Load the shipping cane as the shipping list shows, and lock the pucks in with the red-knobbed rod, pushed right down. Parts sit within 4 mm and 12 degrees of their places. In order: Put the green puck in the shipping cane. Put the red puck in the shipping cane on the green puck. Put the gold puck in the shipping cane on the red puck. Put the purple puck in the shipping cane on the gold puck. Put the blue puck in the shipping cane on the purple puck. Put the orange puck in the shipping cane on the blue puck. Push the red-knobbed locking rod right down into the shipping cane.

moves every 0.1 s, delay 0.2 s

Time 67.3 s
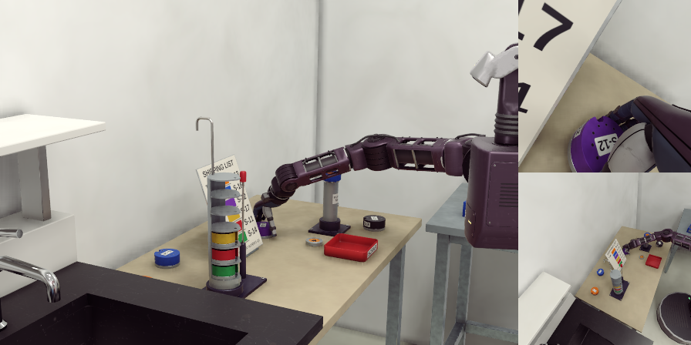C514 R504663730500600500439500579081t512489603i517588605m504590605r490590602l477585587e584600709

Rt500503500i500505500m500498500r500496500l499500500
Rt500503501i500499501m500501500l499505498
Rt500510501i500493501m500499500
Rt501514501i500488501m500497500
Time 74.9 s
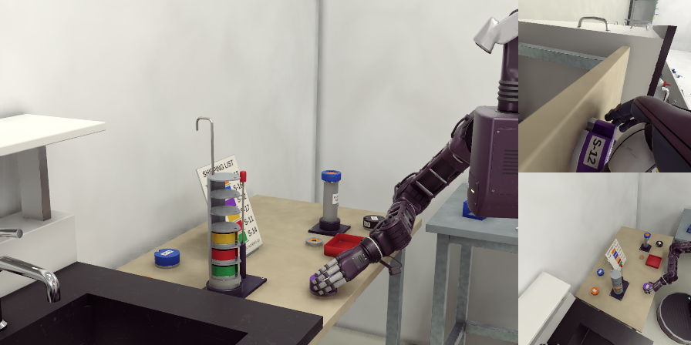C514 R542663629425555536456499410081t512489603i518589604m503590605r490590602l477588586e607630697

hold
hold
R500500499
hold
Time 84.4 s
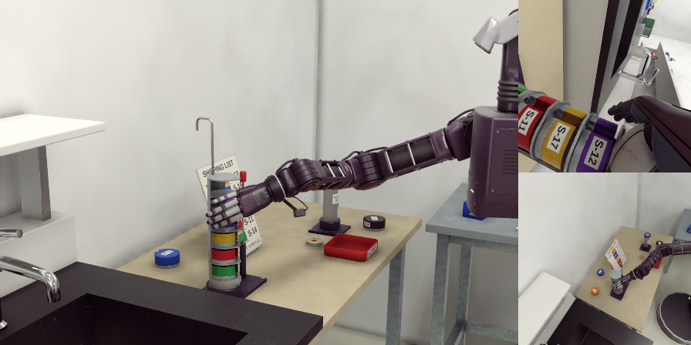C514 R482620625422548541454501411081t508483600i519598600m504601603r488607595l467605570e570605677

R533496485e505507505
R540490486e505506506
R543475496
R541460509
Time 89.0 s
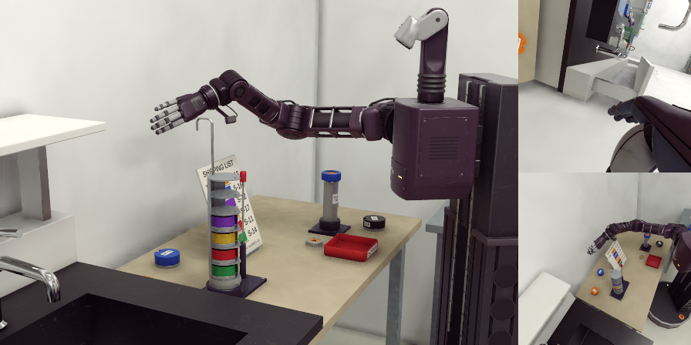C514 R442575671415548521477501403081t508483600i519598600m504601603r488607595l468603572e525582726

hold
R501487498500505499500
R500481498499510498500
R500499496498518496500
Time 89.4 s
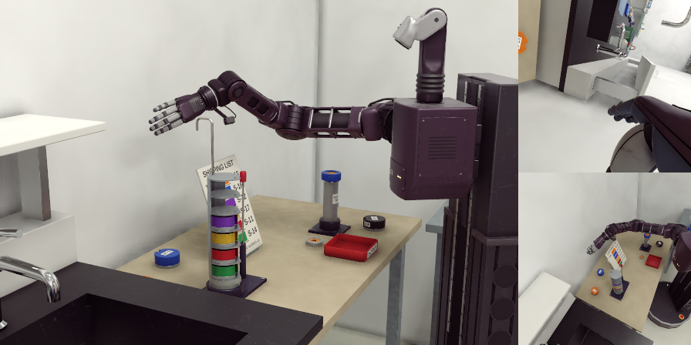C514 R441576672415548521477500403081t508483600i519598600m504601603r488607595l468603572e525582726

R500529495498523495500
R500554496498523495500
R500564497498520496500
R501568497498517497500
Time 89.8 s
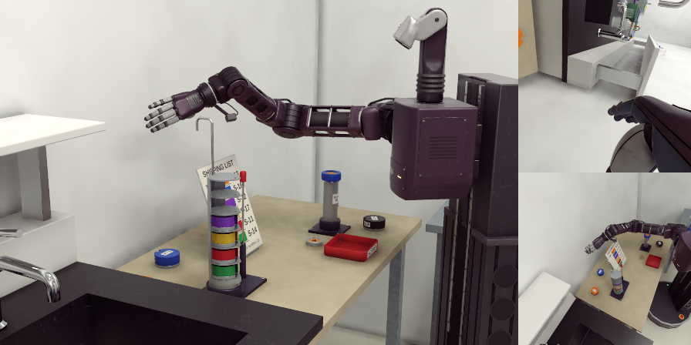C514 R441576671423553536458500409081t508483600i519598600m504601603r488607595l468603572e522581721

R501568497498516497500
R501568497498515497500
R501569497498515497500
R501569497498516498500
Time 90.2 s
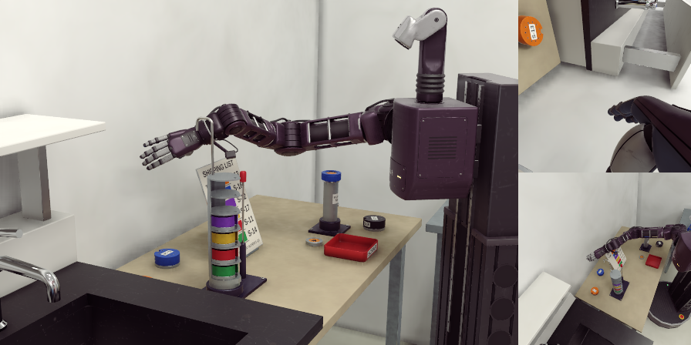C514 R441601671436557552437500422081t508483600i519598600m504601603r488607595l468603572e522594717

R501567498497516498500e505529478
R501566498497515498500e505526477
R500559498497513498500
R501547498498510499500
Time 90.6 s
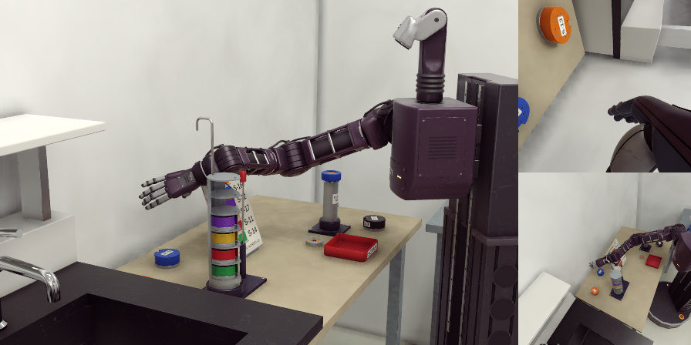C514 R441628671450561561422500437081t508483600i519598600m504601603r488607595l468603572e524606709

R501533499499508499500
R501517499
hold
R501500499
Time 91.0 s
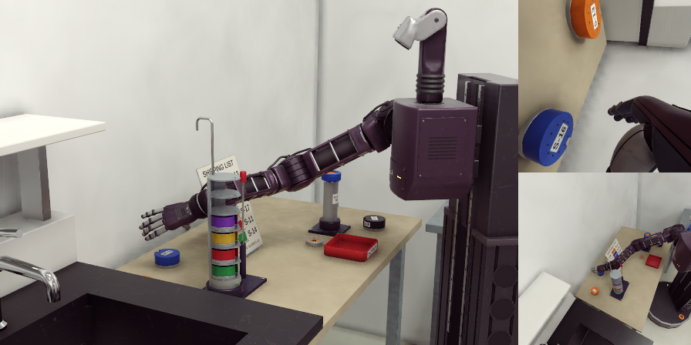C514 R442647671461564566414500449081t508483600i519598600m504601603r488607595l468603572e526613701

hold
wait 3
R500498500
hold
hold
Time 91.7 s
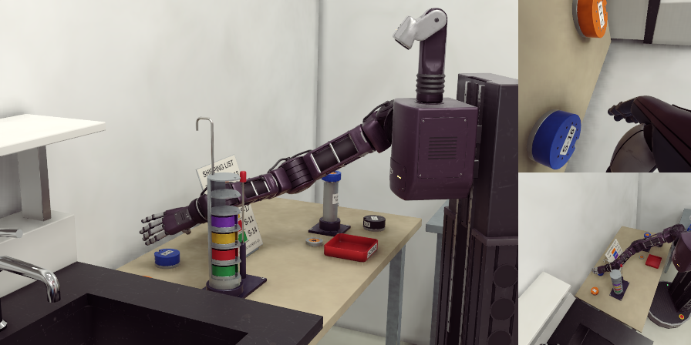C514 R442649671462564567413500450081t508483600i519598600m504601603r488607595l468603572e526614700

hold
R501509500t504506503i499491504m500489502r502485507l504494507
R501519500l509483515
R501527500r501486506l508485513
R500529500
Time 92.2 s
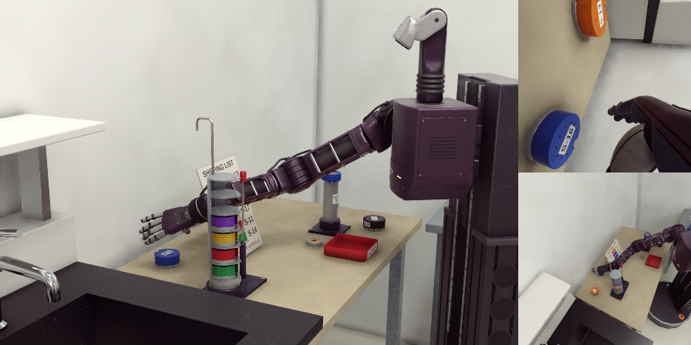C514 R441649671462564567413500450081t509484601i518597601m504599604r488604596l469603573e526614700

R501526500l501497502
R501521499
R501512499
R501505499
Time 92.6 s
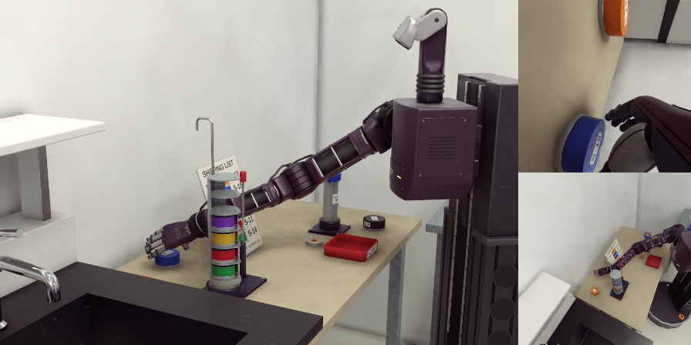C514 R441658671462564567413501450081t512489603i518590604m504590605r489591602l477587586e528618697

hold
hold
hold
Rt500516501i500485501m500487500r500488500l500491505
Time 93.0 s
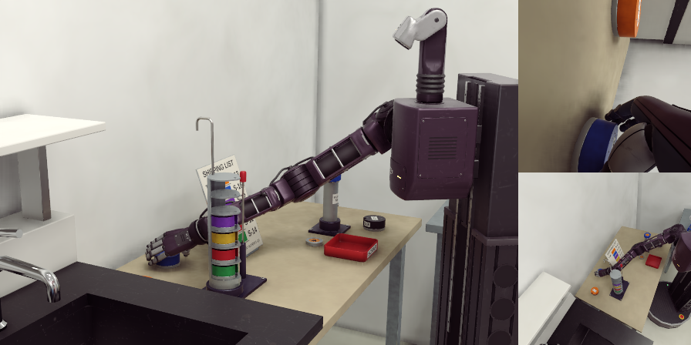C514 R441663671462564567413500450081t512489603i518589604m504590605r489590602l476588586e528619696

hold
Rt500514500i500487500m500488500r500488500l500491504
Rt500499500i500501500m499500500r500494500l501495502
Rt500505501i500498501m500501500
Rt500514501i500494501m500499500
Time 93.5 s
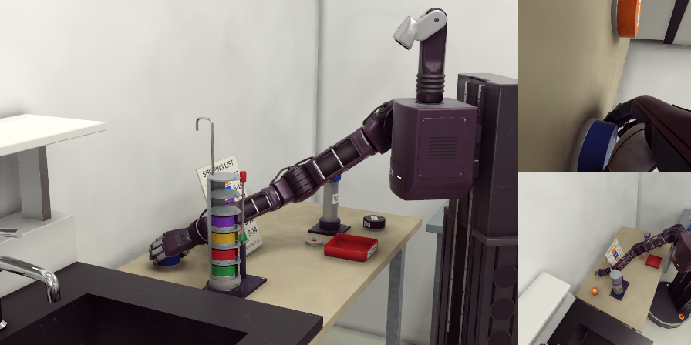C514 R441663671462564567413500450064t512502604i518577605m504578605r489579602l476579590e528619696

Rt501518500i500491501m500497500
Rt501516500
R501493500t501517499i499488500m500494500r500497500l500498501
R501481500
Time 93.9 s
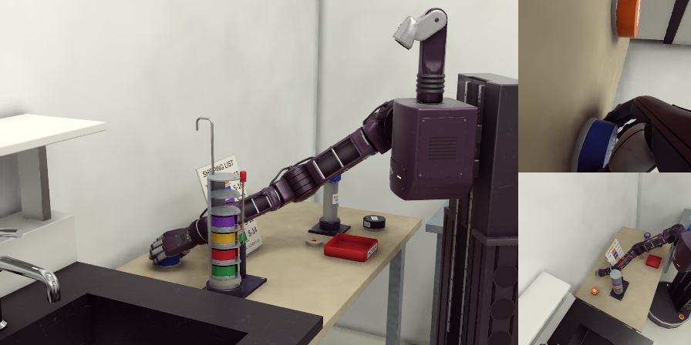C514 R441663671462564567413500450062t512504605i518578606m504579605r489576602l477577591e528619696

R500463500m500493500
R501445499500499501500m500494500e491481518
R502434499500498501500e489476520
R502427500500497500500e488472518
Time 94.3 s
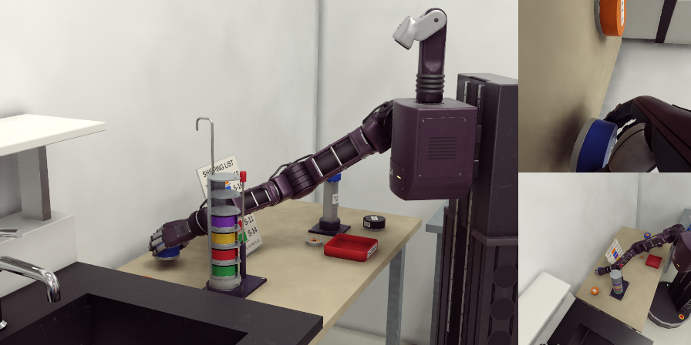C514 R441655671462564566413500450062t513504605i518578605m503578605r489573602l477575592e528617698

R501426500500497500500e488471513
R501425499500497500500e488468510
R501425498500497500500t499517499m500495500e486460509
R502425499500497500500e484439514
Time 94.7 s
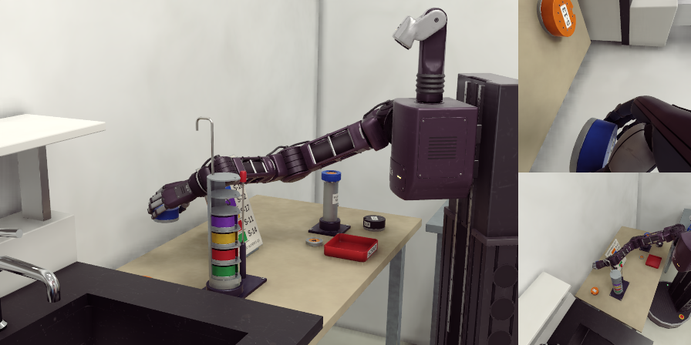C514 R441632671459564565415500447062t514504605i518578605m503578605r489573602l477575592e524608705

R502425500e487426516
R502425501500498500500e492423513
R502426500500497500500
R502425499500497500500e503431502
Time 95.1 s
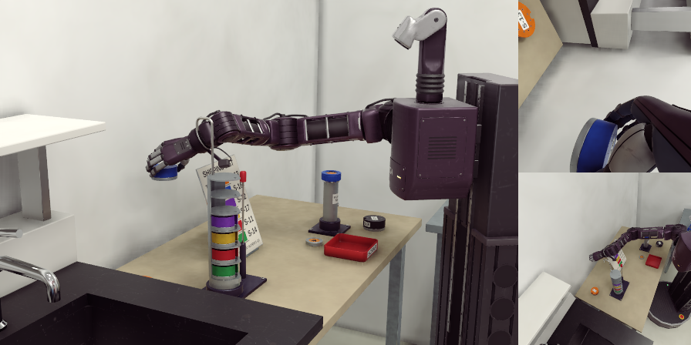C514 R441600671457564563417500444062t513504605i518578605m503578605r489573602l477575592e518587710

R502426499500497500500e508427499
R502423500500498500500e514422495
R506425498500497500500e517434490
R511426494500496501500t498517499i500488500e521438488
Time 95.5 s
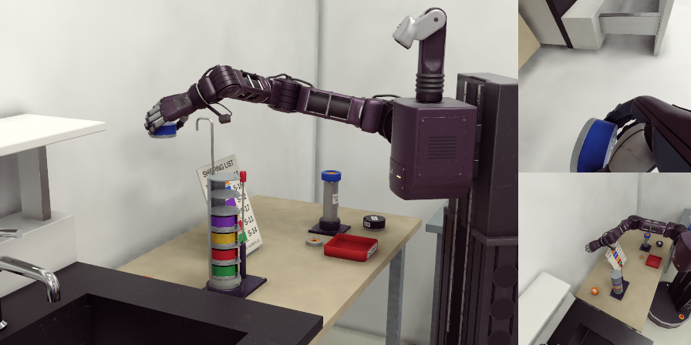C514 R441573671454564562420500440062t513504605i518578605m503578605r489573602l477575592e519561711

R523433488500494501500e526442492
R539444481500493501500e532445497
R553459474500493500500e538448501
R562477469500493500500e541453502
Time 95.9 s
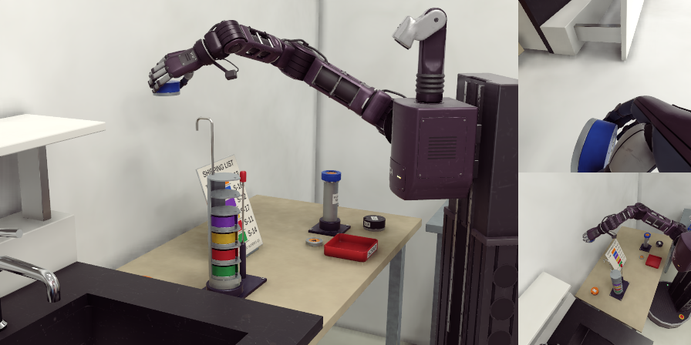C514 R446547669451564559423500436062t512504605i518577605m503578605r489573602l477575592e526537707

R566490467500493500500e537463503
R567497466500493500500e534470502
R567499466500493499500t501517499e532474499
R567500466500493499500e530476496
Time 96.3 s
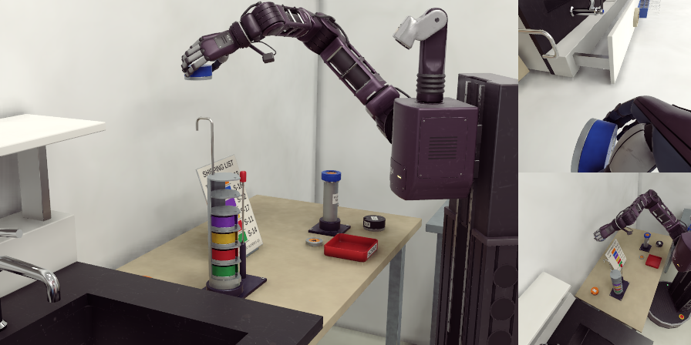C514 R469539658445564554430500429062t511504605i518577605m503579605r489573602l477575592e540519708

R567500466500493499500e527480494
R568499465500492500500e524483491
R567499465500492500500e524484488
R568500466500492500500e525484486
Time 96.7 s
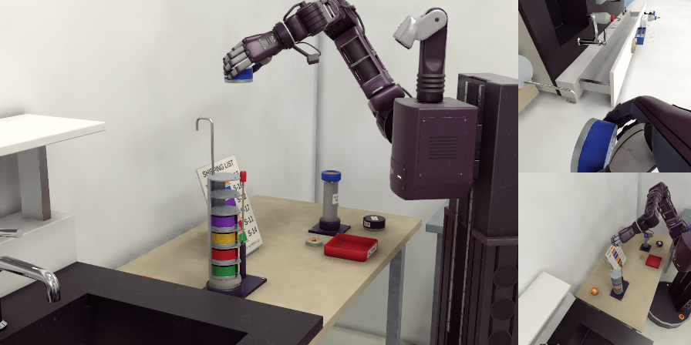C514 R493539645441564549436500423062t512504605i518577605m503578605r489573602l477575592e552510707

R561501479500490500500e522489498
R549503502500487500500e516499523
R524505529499486499500e502515550
R494506551499488499500e489532566
